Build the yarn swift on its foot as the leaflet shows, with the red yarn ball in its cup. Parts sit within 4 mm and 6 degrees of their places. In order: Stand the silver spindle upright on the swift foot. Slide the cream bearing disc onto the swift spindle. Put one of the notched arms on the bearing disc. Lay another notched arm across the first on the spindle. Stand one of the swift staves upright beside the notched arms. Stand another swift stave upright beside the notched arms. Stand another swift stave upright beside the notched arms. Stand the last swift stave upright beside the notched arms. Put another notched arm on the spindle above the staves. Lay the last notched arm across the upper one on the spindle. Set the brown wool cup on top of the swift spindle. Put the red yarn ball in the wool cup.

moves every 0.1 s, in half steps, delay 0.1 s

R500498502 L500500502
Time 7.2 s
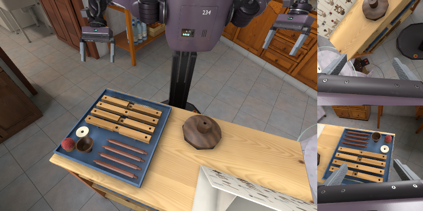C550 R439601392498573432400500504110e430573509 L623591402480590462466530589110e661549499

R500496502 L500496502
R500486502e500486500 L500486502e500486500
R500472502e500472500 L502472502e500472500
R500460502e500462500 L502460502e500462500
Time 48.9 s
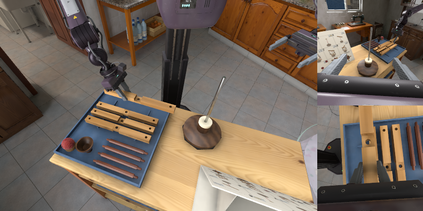C550 R469636376542589485467500406030e405535442 L616584382413526457456500590110e660534488

R560428453
R562428455
R562428455
R563428457
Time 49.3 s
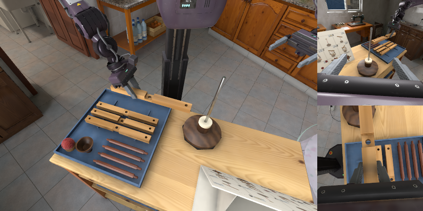C550 R483620365542589485467500406030e406539432 L616584382413526457456500590110e660534488

R563428458
R566428462
R568428465
R571430469e534488417
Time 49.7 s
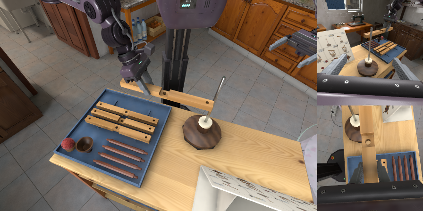C550 R497604356542589485467500406030e410541415 L616584382413526457456500590110e660534488

R574432474
R578434480
R579436488
R583440497e556458435
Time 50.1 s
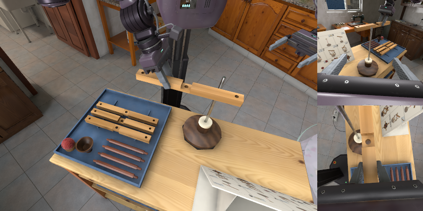C550 R514590350542590486467500406030e419538397 L617584382413526457456500590110e660534488

R585446507e555438448
R582458520e556448456
R575470529
R562486532
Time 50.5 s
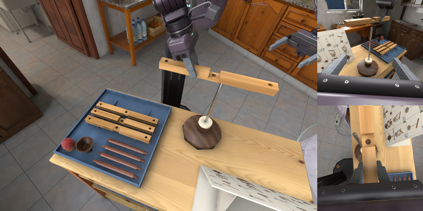C550 R533579352542590485467500406030e432527385 L617584382413526457456500590110e660534488

R544500528
R526510519
R511514512
R502512508
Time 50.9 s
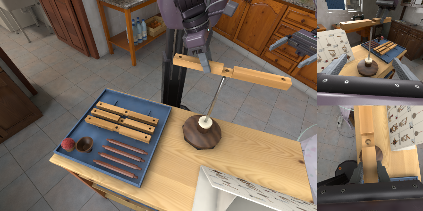C550 R543580357542589485467500406030e440525379 L617584382413526457456500590110e660534488

R499508504
R498504502
hold
hold
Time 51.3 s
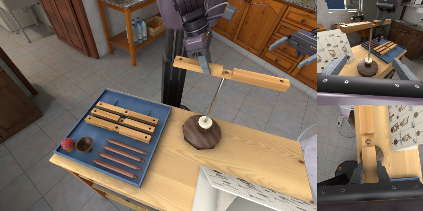C550 R543582358543589485467500406030e441526378 L617584382413526457456500590110e660534488

R496498503
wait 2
R495498503
R495496503
hold
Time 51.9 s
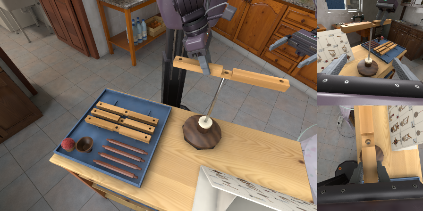C550 R543582358542589485467500406030e441527378 L617584382413526457456500590110e660534488

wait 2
R496500503
hold
R496502501
R496504501
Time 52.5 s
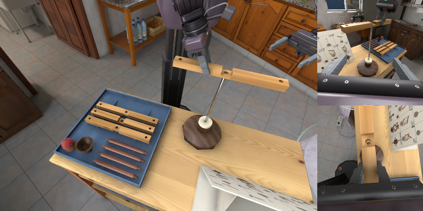C550 R543582358542589485467500406030e440527379 L617584382413526457456500590110e660534488

R496506503
R498508502
R498508502498500498500
R496506503
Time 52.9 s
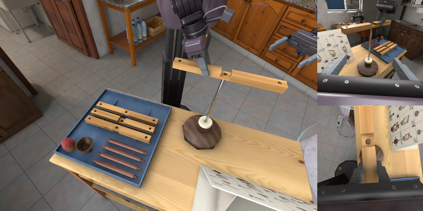C550 R543584358542589485467500406030e440528378 L617584382413526457456500590110e660534488

R496504503
R498502502
R498500502
hold
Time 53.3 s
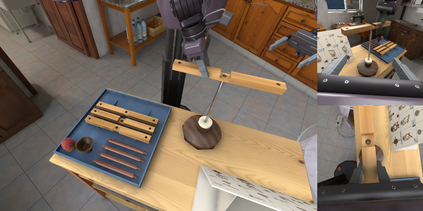C550 R543586358543589485467500406030e440528378 L617584382413526457456500590110e660534488

hold
R496506503
R496516503
R496530503
R496546503
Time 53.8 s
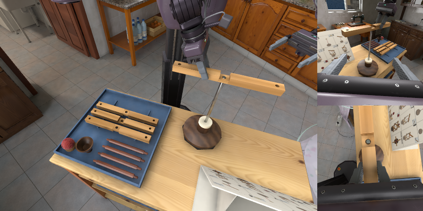C550 R543588358543589485467500406030e440529378 L617584382413526457456500590110e660534488

R498562500
R498570500
R496576503
R497578505e500530498
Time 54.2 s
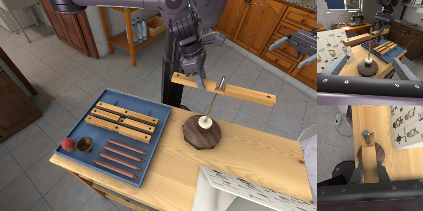C550 R543601357543589485467500406030e440536378 L617584382413526457456500590110e660534488

R496578503e504532497 Le504506497
R498578502
R496580503
R496578503
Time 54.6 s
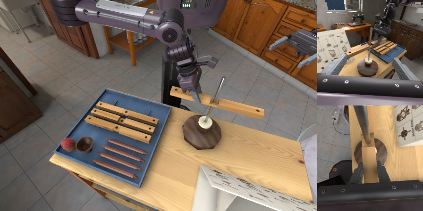C550 R543619358543589485467500406030e440544378 L617584382413526457456500590110e660534489

R498574502
R496572503
R496562503
R498550502
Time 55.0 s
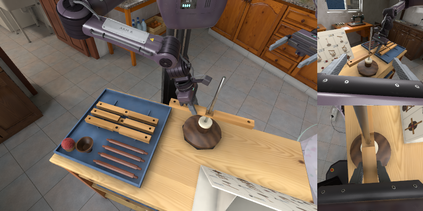C550 R543637358543589485467500406030e442553378 L617584382413526457456500590110e660534489

R498536502
R496524503
R496512501
R498504502
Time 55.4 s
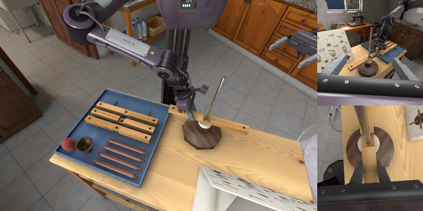C550 R543646358543589485467500406030e443557378 L617584382413526457456500590110e660534489

R498500502
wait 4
R498498500
R500498500
hold
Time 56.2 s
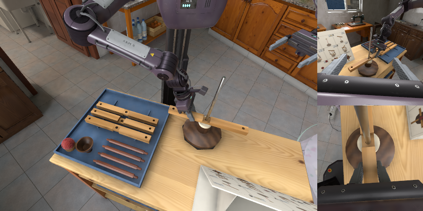C550 R543647358543589485467500406030e443558378 L617584382413526457456500590110e660534489

hold
hold
R498498502500500500510
hold
hold
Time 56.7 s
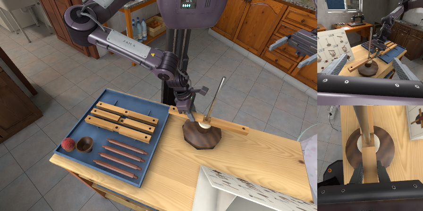C550 R543647358543589485467500406030e443558378 L617584382413526457456500590110e660534489

hold
hold
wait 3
R494492501
R493484504
